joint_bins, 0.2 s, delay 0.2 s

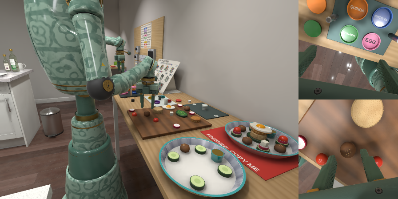R joints -1 20 -24 118 68 -135 30, 289 -198 74, 0 0 -100, 78 -63 0, 44. L joints 31 76 -50 126 98 -98 76, 307 353 192, 0 0 -100, 0 -100 0, 110. Torso joints 525. Base. Camera -33 -863 357, 42 85 -32, 90 -44 2

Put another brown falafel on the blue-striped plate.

128 129 127 125 123 135 123 101 128 128 128 128 128 128 128 255 128 128 128 128
